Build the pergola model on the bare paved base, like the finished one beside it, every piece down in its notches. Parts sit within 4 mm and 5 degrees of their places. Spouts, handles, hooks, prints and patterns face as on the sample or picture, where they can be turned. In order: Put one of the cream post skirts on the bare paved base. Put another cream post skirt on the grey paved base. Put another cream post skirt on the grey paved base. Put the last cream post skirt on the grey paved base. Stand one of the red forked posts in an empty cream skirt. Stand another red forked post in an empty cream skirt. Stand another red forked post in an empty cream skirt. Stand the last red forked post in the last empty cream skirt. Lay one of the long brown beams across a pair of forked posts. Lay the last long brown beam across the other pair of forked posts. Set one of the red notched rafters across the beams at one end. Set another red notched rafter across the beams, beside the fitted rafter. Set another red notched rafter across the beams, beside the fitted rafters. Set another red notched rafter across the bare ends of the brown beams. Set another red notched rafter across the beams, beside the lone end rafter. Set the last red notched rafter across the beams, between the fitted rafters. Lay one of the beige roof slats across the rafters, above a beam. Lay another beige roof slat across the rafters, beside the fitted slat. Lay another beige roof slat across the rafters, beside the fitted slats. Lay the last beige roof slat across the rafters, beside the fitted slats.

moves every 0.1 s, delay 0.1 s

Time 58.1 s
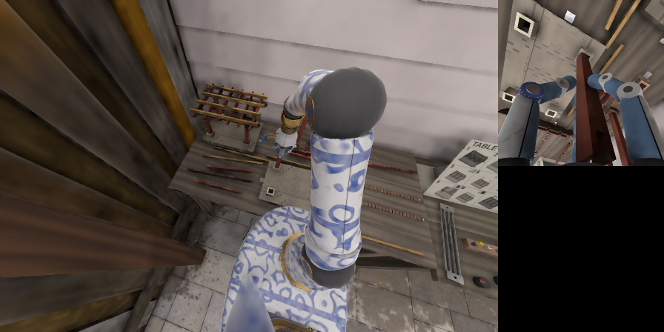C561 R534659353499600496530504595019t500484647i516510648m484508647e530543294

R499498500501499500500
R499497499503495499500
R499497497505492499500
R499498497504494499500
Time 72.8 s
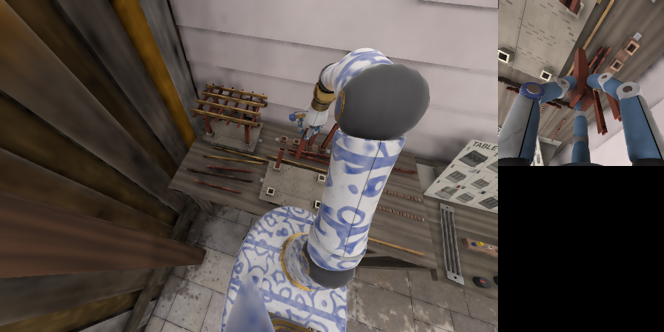C561 R556639360500600500528500596019t500484647i516509648m484509647e540540292

R464502460
R459504464
R459503464499499501500
R462501462
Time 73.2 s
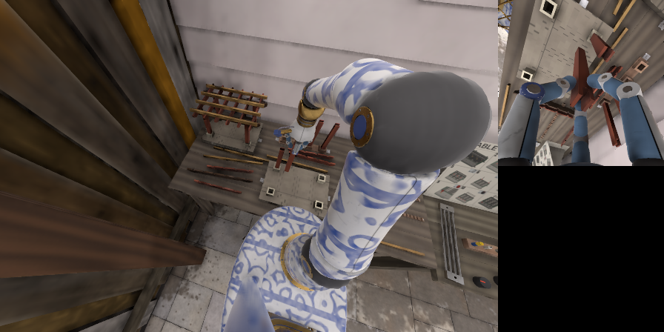C561 R541640343500600500528500596019t500484647i516509648m484509647e538533277

R468498459
R472498460
R477500464
R482504471
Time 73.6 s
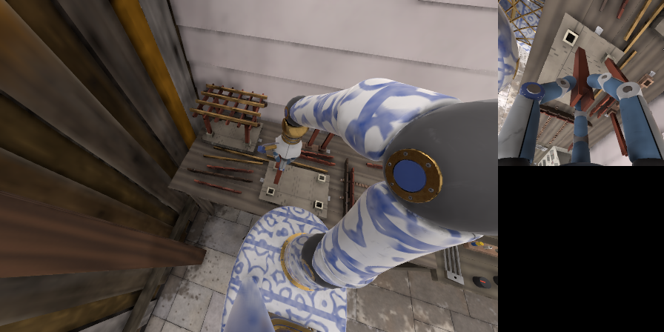C561 R528640327500600500527500596019t500484647i516509648m484509647e539529263

R489508482
R495511491
R498508497
hold
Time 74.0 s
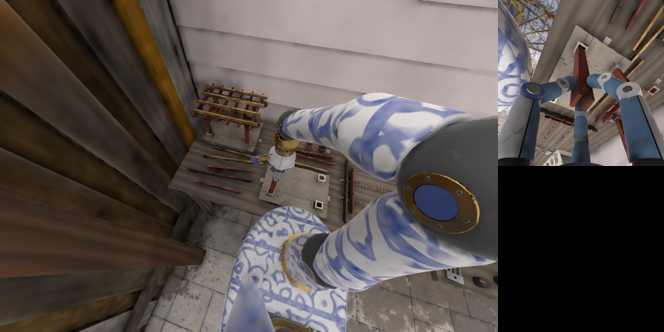C561 R524643320500600499527501596019t500484647i516509648m484509647e540529259

hold
hold
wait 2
R500503502
R500506503
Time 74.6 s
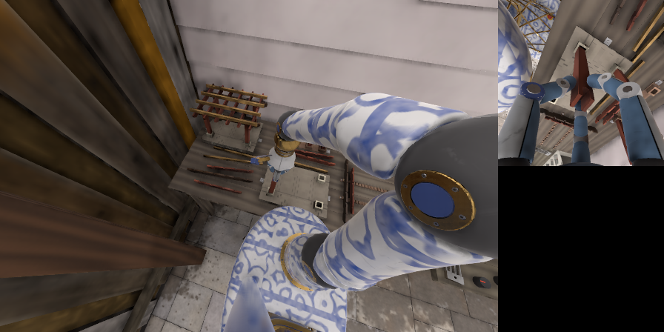C561 R524643320500600499527501596019t500484647i516509648m484509647e540529259

R500509503500501500500
R500510501
R500512499
R500513499
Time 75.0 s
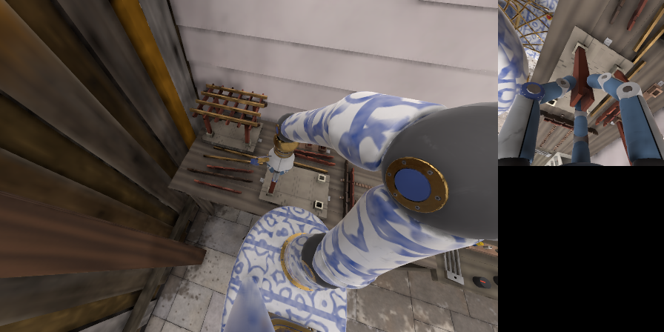C561 R524646320500600499528501596019t500484647i516509648m484509647e538529263

R500513499
R500512500
R500511500
R500510500
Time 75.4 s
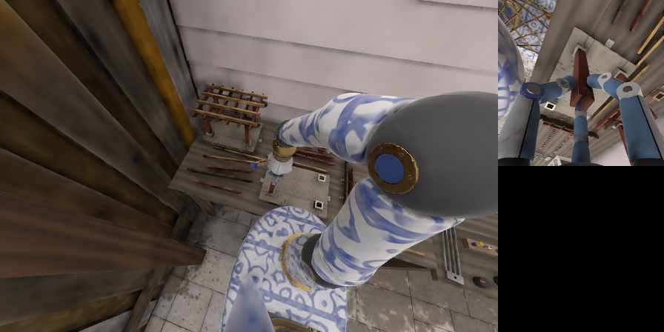C561 R524652320500600499528501596019t500484647i516509648m484509647e537530267

R500511499501500500500
R500513497
R500512497501500500500
R500509498
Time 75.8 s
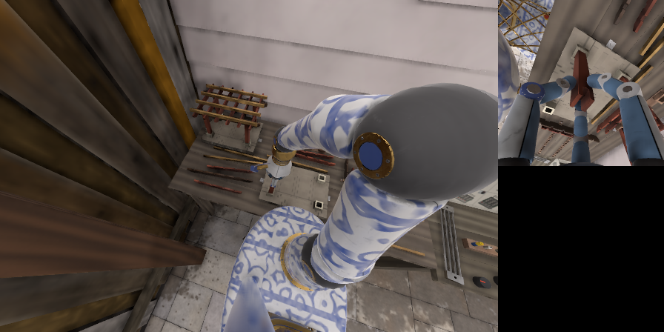C561 R524657320500600499528501596019t500484647i516509648m484509647e535531270

R500505499501500500500
hold
hold
hold
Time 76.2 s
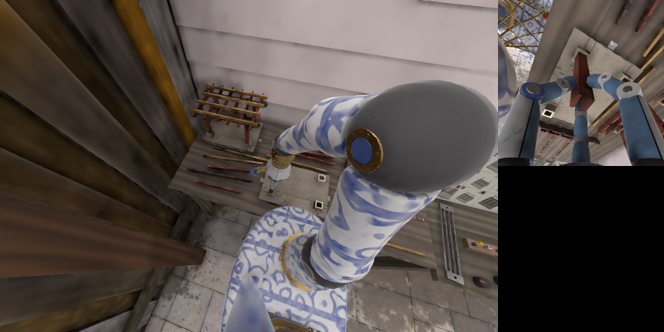C561 R524660319500600501528499596019t500485647i516509648m484509647e534532272

Rt500501500i499500500m501500500
Rt500499500i499500500m501500500
Ri501500500m499500500
Rt500498500i501501500m499501500
Rt500498500i502501500m498501500
Rt500497500i502502500m498502500
Rt500492500i506504499m494504499
Rt500492500
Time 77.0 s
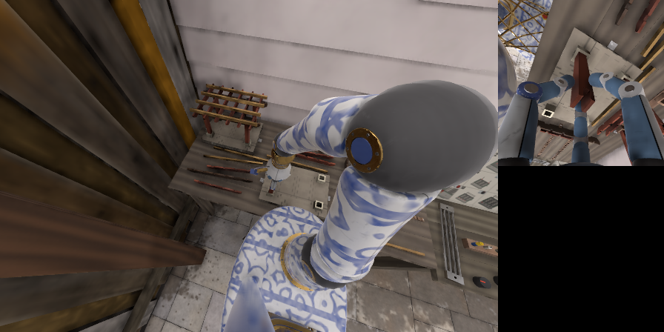C561 R524660319500600501528499596025t500481647i519510648m481510647e534532272

hold
Ri501501500m499501500
hold
hold
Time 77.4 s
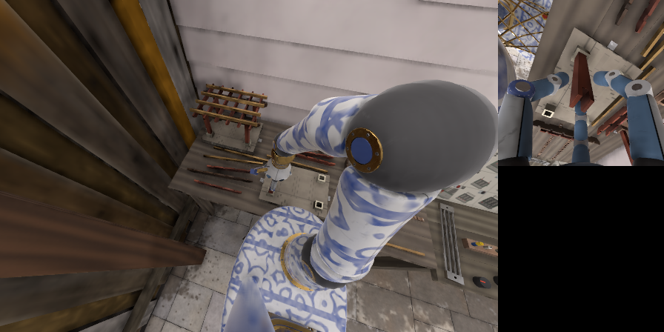C561 R524660319500600501528499596038t500474647i524513647m476513647e534532272

R500495500
R500485500
R501475502
R502468505
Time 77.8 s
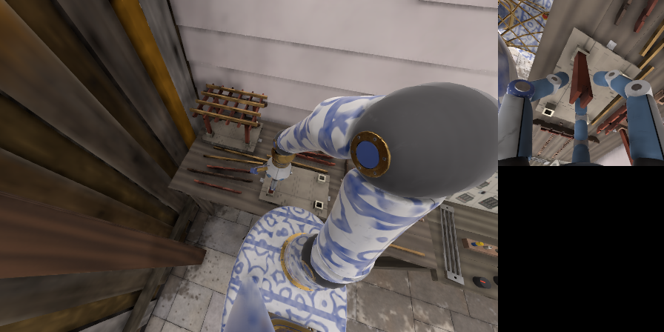C561 R524657319500600501528499596038t500473647i523513647m477514647e535531269

R505469516500504500500
R509474529500510500500
R512482537499514500500
R512488538499517500500
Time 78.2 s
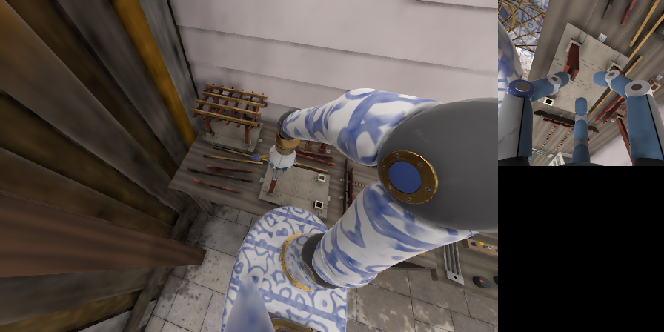C561 R526645326500600501534499594038t500473647i523513647m477514647e538530265

R512492537500519500500
R512494537500519500500
R512496536500518500500
R513496536501518499500e490510525
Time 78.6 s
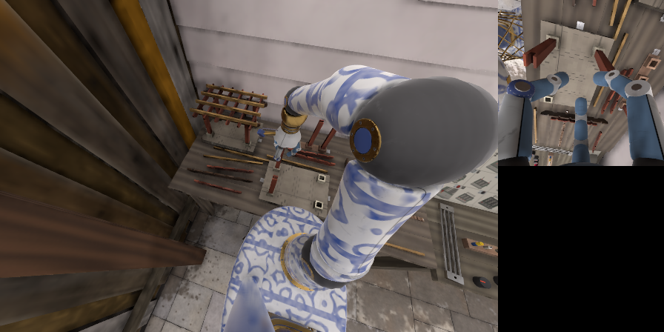C561 R531641342500600500557501582038t500473647i523513647m477514647e536533275

R515496535501519499500
R517496534501519500500
R521497533500519500500
R524497531500519500500
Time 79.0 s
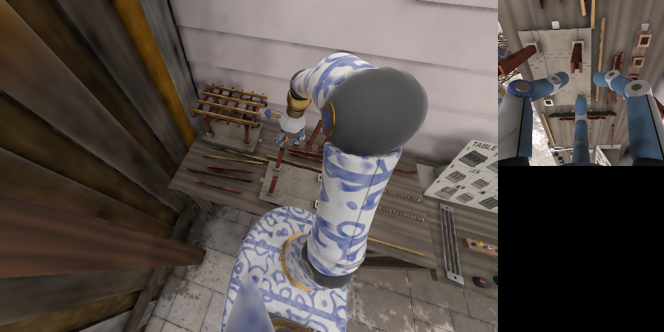C561 R536639355500600499575500566038t500473647i523513647m477514647e532537286

R525498529501518500500
R529499526501518500500
R531500523500519500500
R532502522500519500500
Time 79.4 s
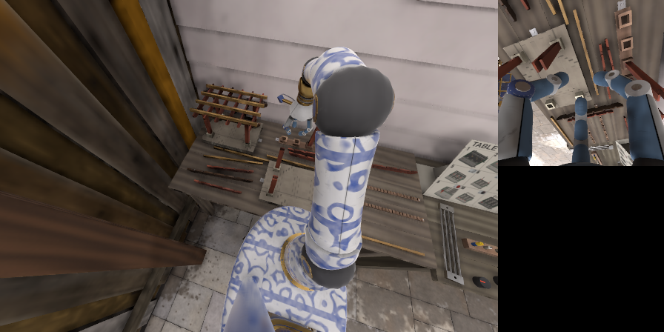C561 R547638369500600499592500540038t500473647i523513647m477514647e533543296

R532503522501518500500
R532503522501518500500
R532503522501518500500
R532504521500519500500
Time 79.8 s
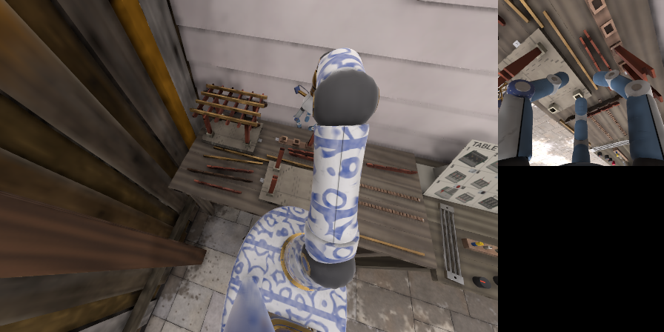C561 R560639378500600499599501514038t500473647i523513647m477514647e537551306

R533505521500519500500
R533505521500519500500
R533507521501517499500
R533510521501513499500
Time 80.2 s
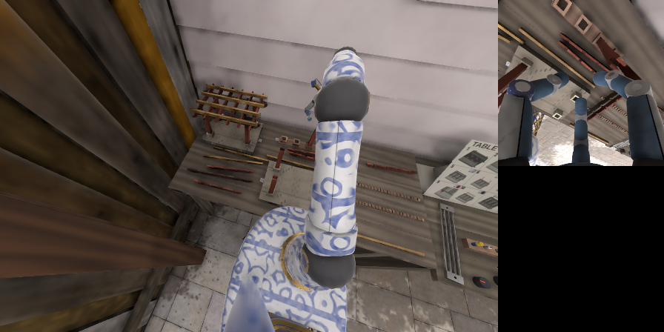C561 R572641386499600498599501490038t500473647i523513647m477514647e544561316

R527513518501509500500
R518515511500505500500
R508511505
R502505502501500500500
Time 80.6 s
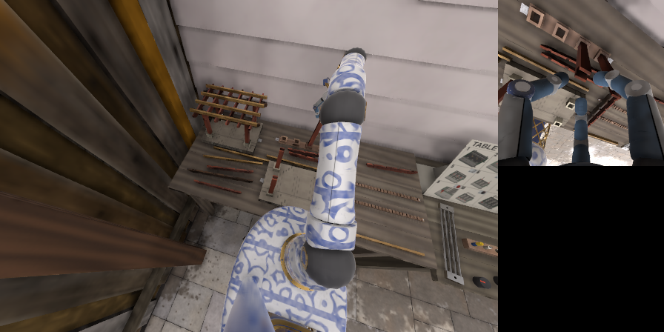C561 R584645394499600498596500472038t500473647i523513647m477514647e552572323

hold
hold
R499506500
R499514500
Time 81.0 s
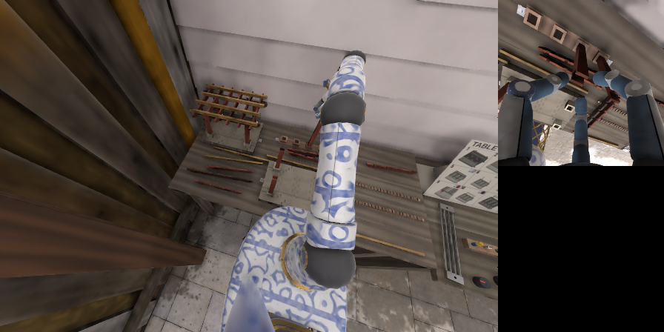C561 R586648395499600499596500472038t500473647i523513647m477514647e552573323

R499522499500499499500
R499525499
R500522499
R500516500
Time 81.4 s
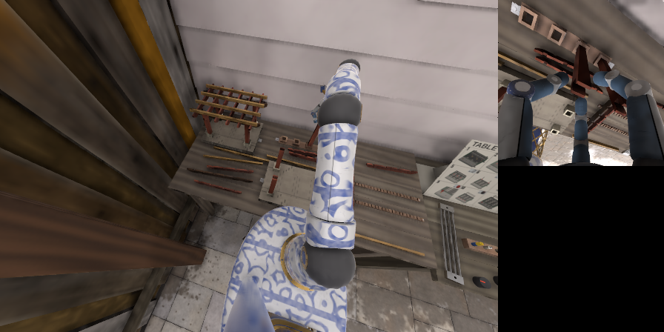C561 R585656395500600499596500473038t500473647i523513647m477514647e551575324

R500508500
R500502500
hold
hold
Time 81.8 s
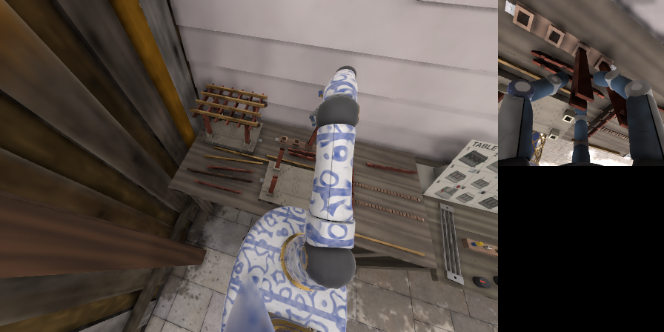C561 R585660395500600499596500473038t500473647i523513647m477514647e551577325

Rt500511500i492495500m508495500
hold
hold
hold
Rt500504499i495498498m504498499
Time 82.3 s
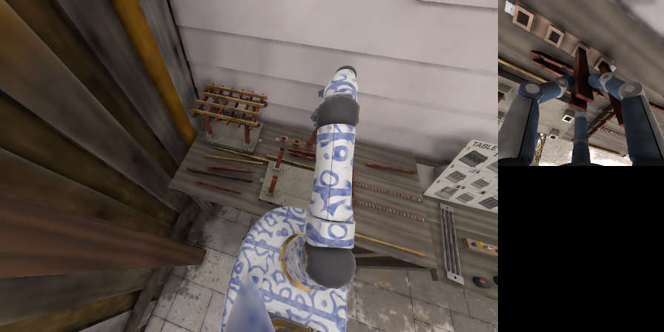C561 R585660395500600499596500473022t500483647i517510648m483510647e551577325

Rt500505498i493497497m506497498
Rt500506497i492496495m508496497
Rt500506497i490495495m509495497
Rt500506497i490495494m510494496
Ri489494494m511494495
hold
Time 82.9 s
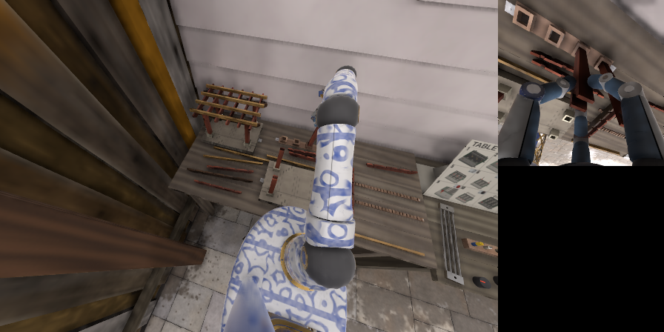C561 R585660395500600499596500473019t500484647i516509647m484509647e551577325

hold
R500492500
R500484500
R500478498
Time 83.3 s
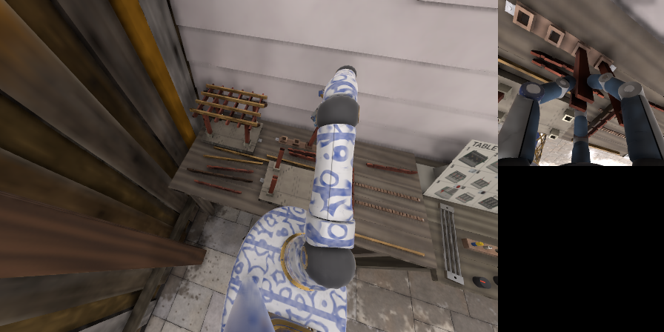C561 R585659395500600499596500473019t500484647i516509646m484509647e551576325

R500476494
R501476482
R501478470
R501480459
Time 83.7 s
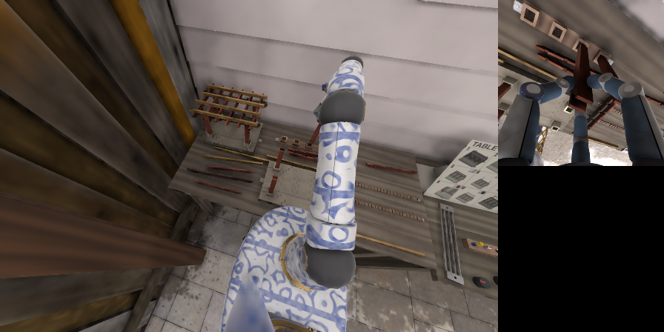C561 R586650392500600499596500473019t500484647i516509646m484509647e550569321

R502483453e487461470
R502488449
R501492448
R502495447
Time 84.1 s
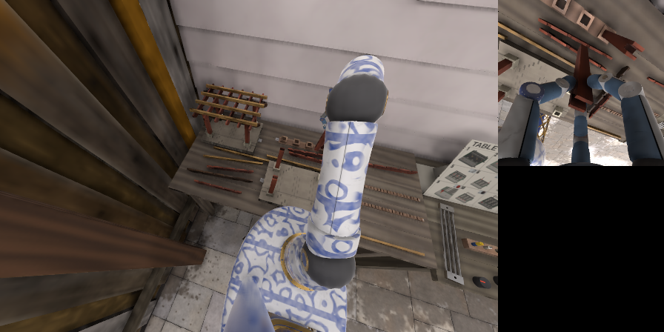C561 R586643376500600500596500473019t500484647i516509646m484509647e546553309

R502496447
R502495449
R502494453
R502497460
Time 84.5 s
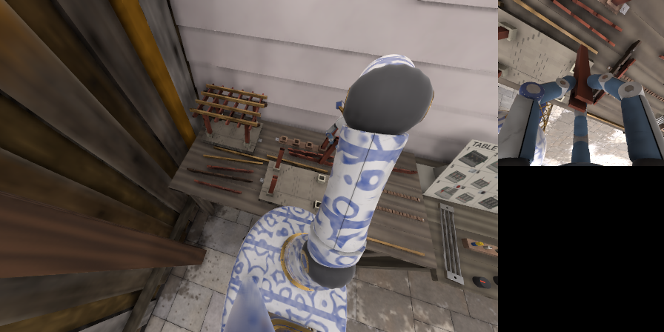C561 R587641352500600500596500473019t500484647i516509646m484509647e544541294

R502501468
R501507480
R501510490
R500507497
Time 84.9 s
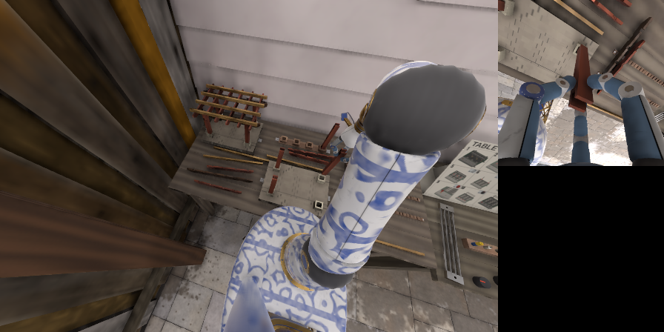C561 R588642339500600500596500473019t500484647i516509646m484509647e545536285

hold
R500500500
hold
R500500500
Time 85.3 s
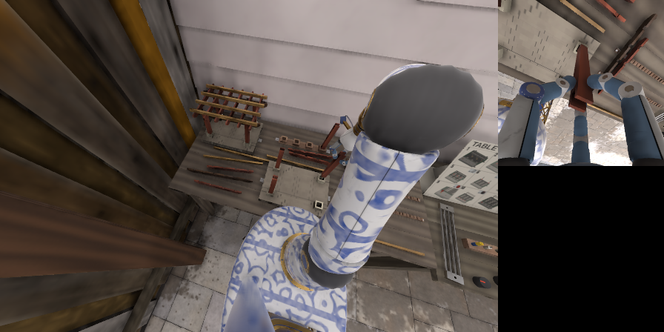C561 R588643338500600499596500473019t500484647i516509646m484509647e545536285

R499503496500499500500
R497507494
R498509495500499500500
R499510498
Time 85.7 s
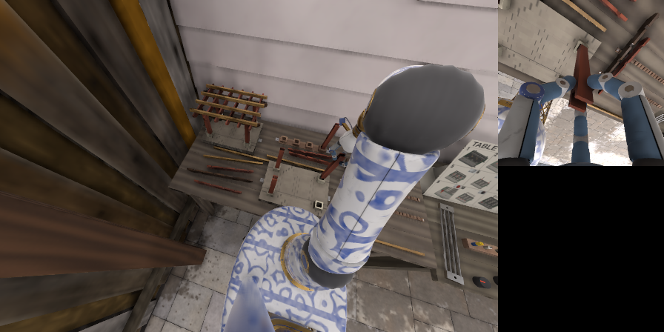C561 R587645336500600499596500474019t500484647i516509646m484509647e545536285

R500512499
R500514500
R500514500
R499512500
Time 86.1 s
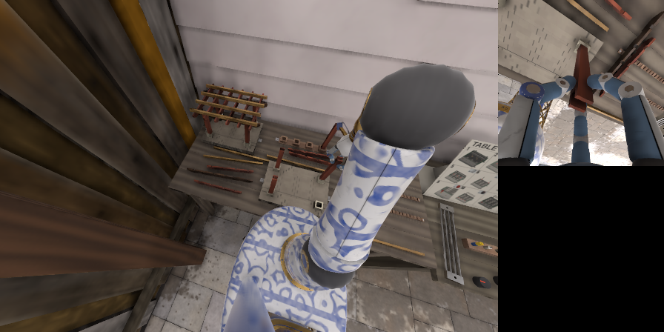C561 R587650336500600499597500474019t500484647i516509646m484509647e546537287

R500510499
R500509500
R501511503499500501500
R502514505497500502500
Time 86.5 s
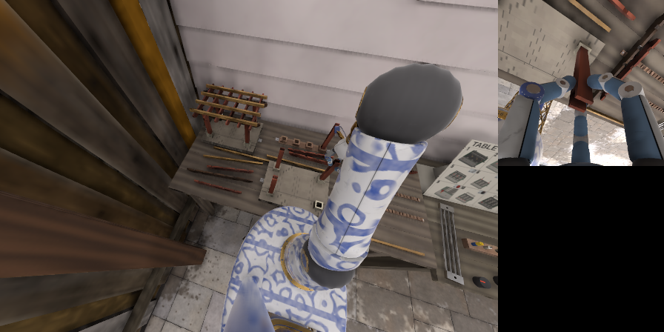C561 R587655336500600499597500474019t500484647i516509646m484509647e546539290

R502513505497500501500
R502509504498500501500
R500504502
hold
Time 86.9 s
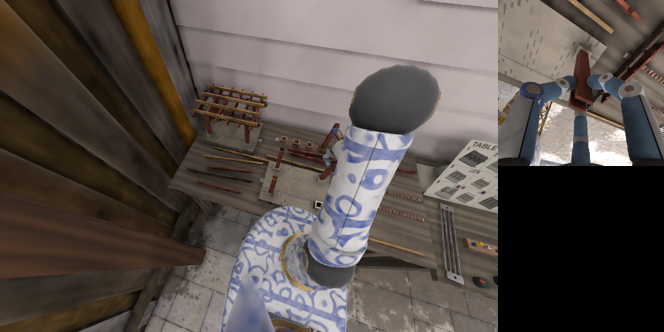C561 R588660337498600495597501474019t500484647i516509646m484509647e547543296

hold
Rt500501500i499500500m501500500
R500499500t500501500i499500500m501500500
R500491500t500499500i501500500m499500500
R500481500t500498500i501500500m499501500
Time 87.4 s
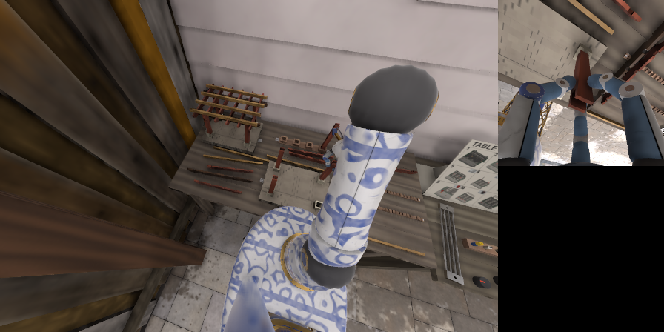C561 R588660338498600495597501474021t500484647i517509647m483509648e547543297

R501469503t500497499i501501499m498501499
R503463508i502501499
R507466521t500491500i507504500m494504500
R511474535i506504500m495504499
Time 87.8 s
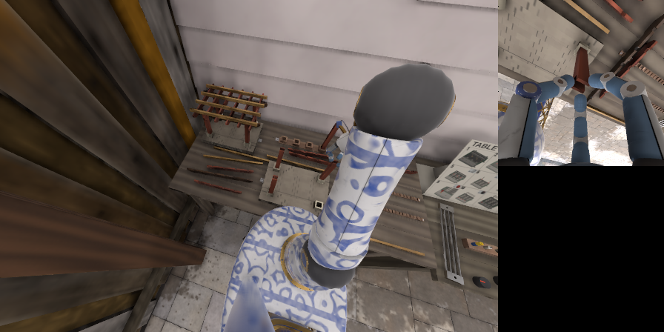C561 R588649339498600495597501474025t500481646i518510646m481510647e546540291

R515485546500500499500t500494500i503503500
R516494550m499501500
R516501551502501500500
R517505551502501500500
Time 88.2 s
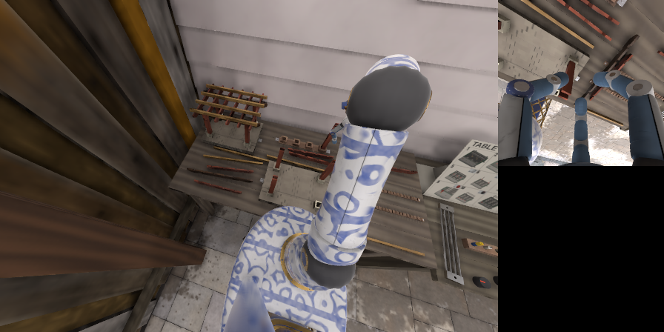C561 R593641356499600495597500474038t500473647i523514646m477513646e548546301

R517506552502501499500
R516505551503501499500
R515505547
R512507539
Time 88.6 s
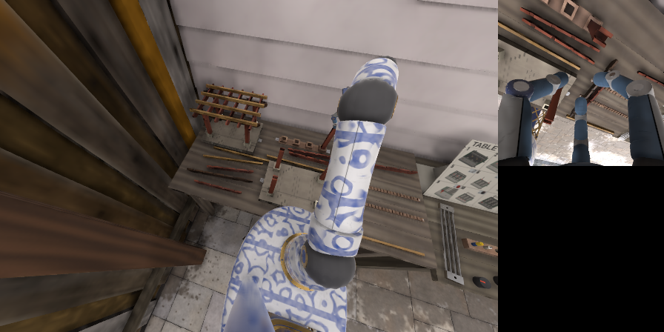C561 R600642378499600497596500473038t500473646i523514646m477513647e555561315

R508512526
R504515514502500500500
R502510505
hold
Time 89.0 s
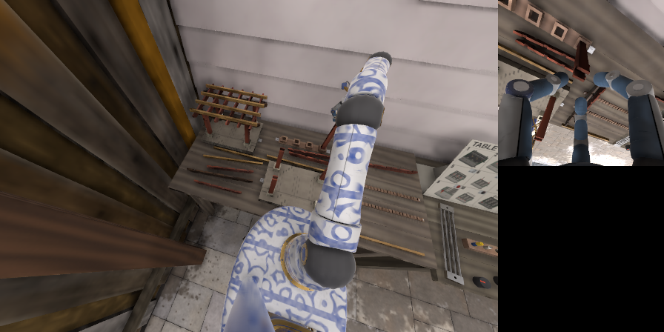C561 R603647390499600498596500472038t500473646i523514646m477513647e562574322

hold
hold
hold
hold
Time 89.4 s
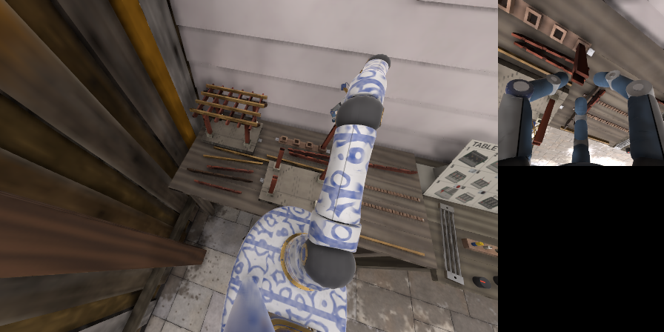C561 R604648390499600499596501472038t500473646i523514646m477513647e562574322

hold
hold
hold
hold
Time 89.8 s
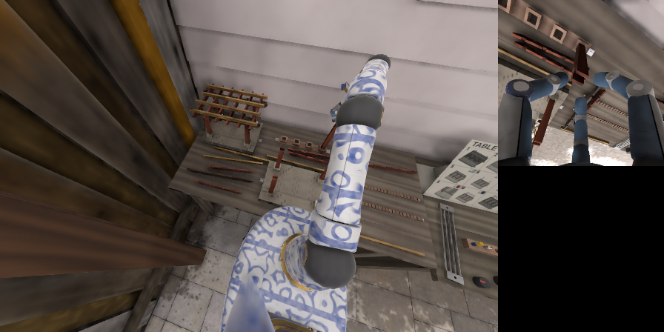C561 R604648390499600499596501472038t500473646i523514646m477513647e562574322

hold
hold
R499506501
R498514501500501499500
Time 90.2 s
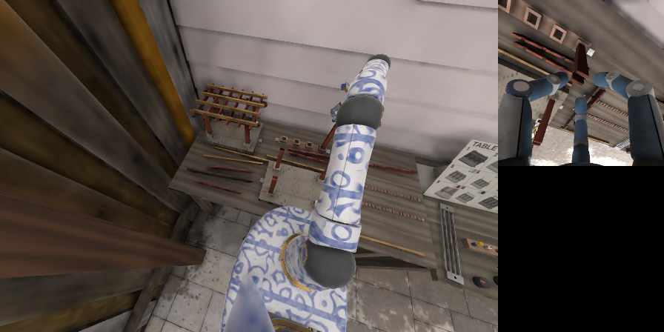C561 R604648390499600499596500472038t500473646i523514646m477513647e562574322

R499522500
R500525499
R500522499
R500516500e496507504
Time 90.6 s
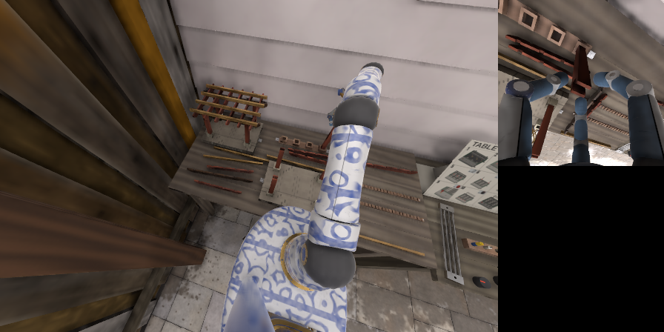C561 R603656390500600499596500472038t500473646i523514646m477513647e561576323

R500508500
hold
R500500500
hold
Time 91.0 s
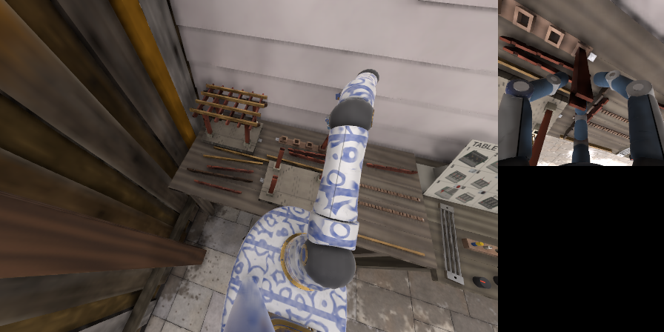C561 R603660390500600499596500472038t500473646i523514646m477513647e560578324

Rt500508501i492495501m508495500
Rt500512501
Rt500510500
hold
Rt500504498i496497498m504498498
